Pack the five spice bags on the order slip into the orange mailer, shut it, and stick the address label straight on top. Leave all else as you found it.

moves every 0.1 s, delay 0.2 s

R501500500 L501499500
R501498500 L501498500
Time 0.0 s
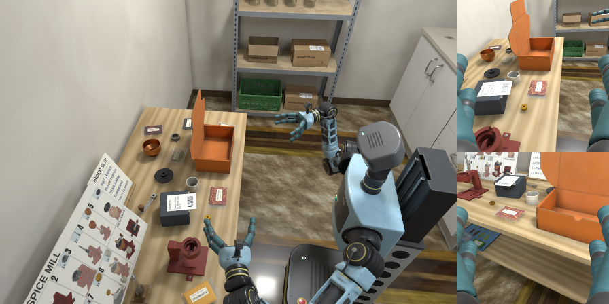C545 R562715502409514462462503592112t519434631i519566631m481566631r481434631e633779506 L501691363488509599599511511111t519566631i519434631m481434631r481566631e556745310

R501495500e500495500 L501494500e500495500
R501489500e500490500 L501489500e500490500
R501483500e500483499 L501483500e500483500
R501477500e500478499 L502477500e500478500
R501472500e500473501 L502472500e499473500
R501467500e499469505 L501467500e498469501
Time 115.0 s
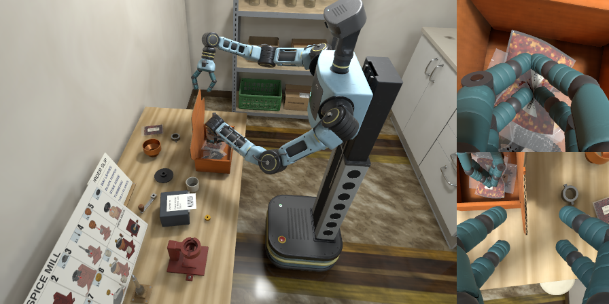C545 R469701558482587453402488515046t519469631i519531631m481531631r481468631e550680597 L484752525497584554600500506000t519504633i519493634m481492632r481509634e544708444

hold
L501499499
hold
hold
hold
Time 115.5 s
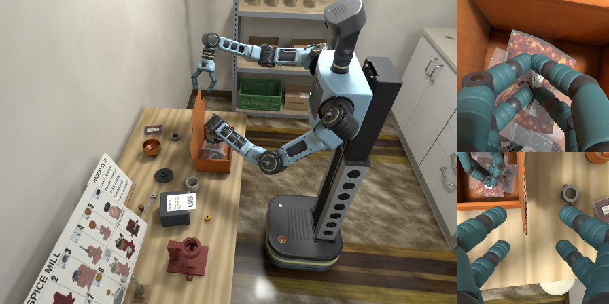C545 R469701558482587453402488515046t519469631i519531631m481531631r481468631e550680597 L484751524496584554600500506000t519504633i519493634m481492632r481509634e544709444

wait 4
Lt500488494i500519490m500515493r500481490
L501498499t500499497i500508495m500505497r500492495
Lt500512499i500489498m500488500r500510498
L501496499t500528500i500479498m500477500r500521498
L501490499t500523499i500477499m500475500r500524498
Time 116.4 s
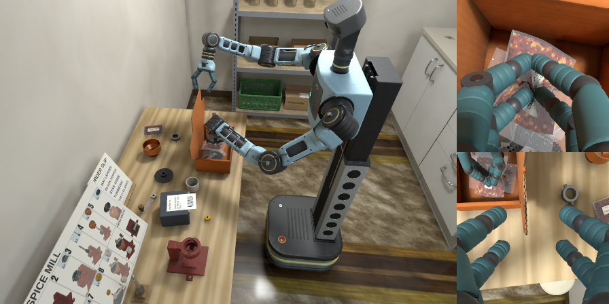C545 R469701558482587453402488515046t519469631i519531631m481531631r481468631e550680597 L484751524497584554600500506000t519505632i519493633m481493631r481509633e544708444

L501481498t500517499i500482499m500483499r500517499e494494496
L502469491m500493499r500508499
L503458482r500502500
L505450470501498500500
R502499499 L507446460503496500500
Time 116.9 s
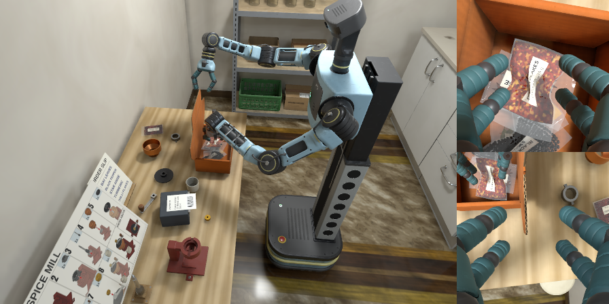C545 R469701559482587453402488515046t519469631i519531631m481531631r481468631e550680597 L484745523496584554600500506044t519531631i519470631m481469631r481531631e542707442

L510446452504495500500
L512447448505493500500
L513448446505493500500
L513448446505492501500
L514449445505492501500
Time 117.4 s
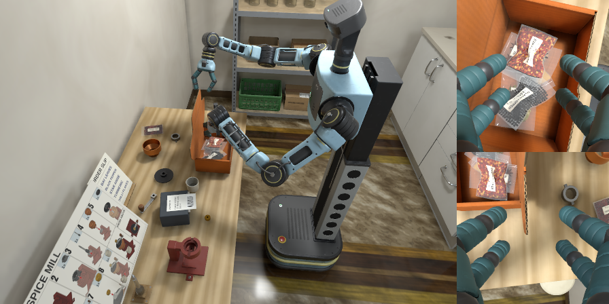C545 R469701559482587453402488515046t519469631i519531631m481531631r481468631e550680597 L487723506492581558599501513046t519531631i519469631m481469631r481531631e544706428

L513449445505492501500
L508451446504494501500
L500455448503496501500
L485466453499501502500
L470478460495506503500
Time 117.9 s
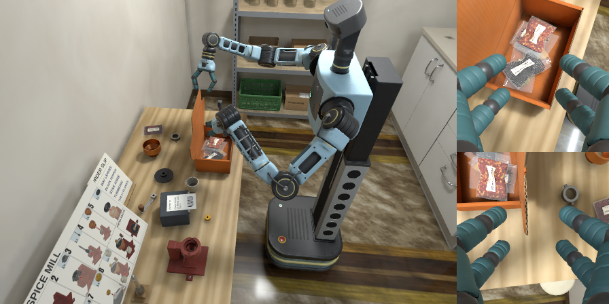C545 R469701558482587453402488515046t519469631i519531631m481531631r481468631e550680597 L491703485483577562597502524046t519531631i519469631m481469631r481531631e549704412

L454492470491511504500
L444503478489514505500
L443510485488515505500
L449511489489514505500
L461509492491511504500
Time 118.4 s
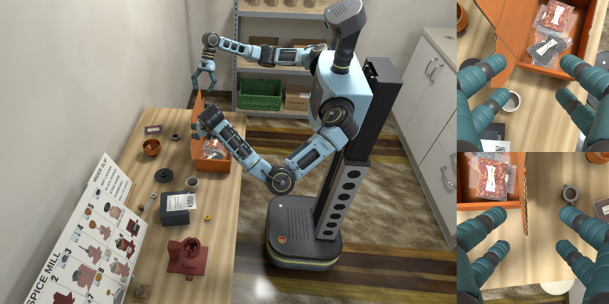C545 R469701558482587454402488515046t519469631i519531631m481531631r481468631e550680597 L475697470487581557599507512046t519531631i519469631m481469631r481531631e542695410

L472507495493508503500
L485504497
L493502499
hold
hold
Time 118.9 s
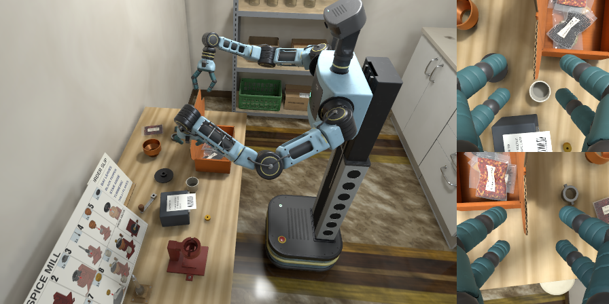C545 R469701558482587454402488515046t519469631i519531631m481531631r481468631e550680597 L462701468491586550599511498046t519531631i519469631m481469631r481531631e533685418

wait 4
L502500500
hold
hold
hold
R501504498t500505500i500495500m500495500r500505500 L501504503t500495500i500505500m500505500r500495500
R501510496500501500500 L501509507
R501517492t500505500i500495500m500495500r500505500 L501516512500501501500t500495500r500495500
